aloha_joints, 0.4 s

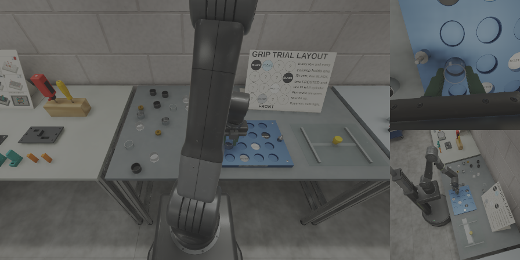R joints 14 33 114 0 33 -14, 382 -150 46, 0 0 -100, 0 -100 0, 38. Torso joints 451. Base. Head 0 49. Camera -91 -1 670, 66 0 -75, 0 -100 0
[0.252, 0.580, 1.985, 0.001, 0.576, -0.252, 0.35, 0.451, 0.000, 0.000, 0.000, -0.001, 0.851]

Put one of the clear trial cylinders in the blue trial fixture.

[0.251, 0.607, 1.990, 0.002, 0.544, -0.252, 0.31, 0.451, 0.000, 0.000, 0.000, -0.003, 0.850]
